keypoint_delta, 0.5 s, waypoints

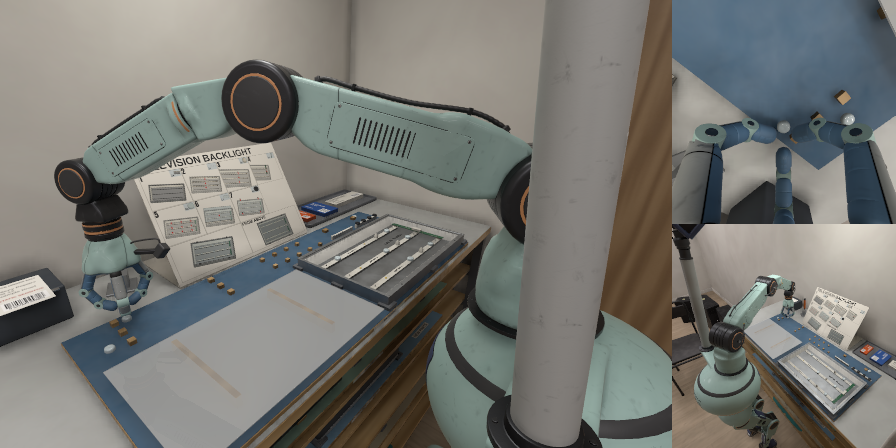R -398 405 558, 4 100 -5, -41 -3 -91, 21, tips 0 -18 132, 16 9 133, -16 9 132. Base. Camera 440, 1 37 93, 100 -1 0

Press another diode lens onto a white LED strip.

R500523500502501504498501496t500500500i500500500m500499500 B500500500
